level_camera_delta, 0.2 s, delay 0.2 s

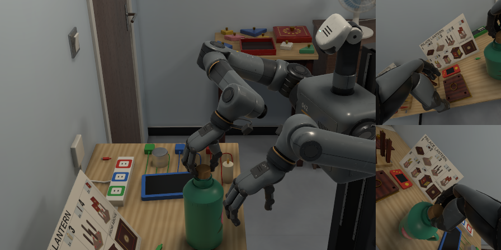R 14 781 1084, 1 100 1, -97 1 -26, 32, tips 16 22 123, 26 71 125, 6 70 124, -14 65 121. L 118 730 852, 1 100 0, 97 -1 23, 70, tips 17 -4 123, 28 -90 125, 6 -90 125, -16 -90 121. Camera 1818, -2 51 86, 100 4 0

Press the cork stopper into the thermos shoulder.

R502495501500499499485t505534487i498478493m500489497r500500500 L500500500500500500501t500500500i500500500m500500500r500500500
